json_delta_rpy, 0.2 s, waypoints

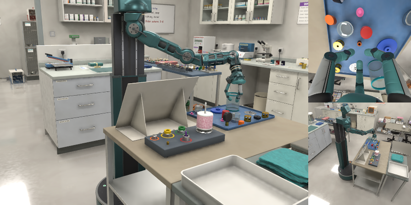R 390 512 119, 0 -1 -100, -100 9 0, 30, tips 0 -23 153, 20 12 152, -21 12 153. Base. Camera 1700 -431 508, -91 31 -26, 32 95 1

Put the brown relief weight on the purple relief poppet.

{"arm": {"position": {"x": 1.0, "y": -0.1, "z": -26.8}, "index": {"index_x": 0.1, "index_y": 0.5, "index_z": 0.1}, "middle": {"middle_x": 0.6, "middle_y": 0.1, "middle_z": -0.7}}}
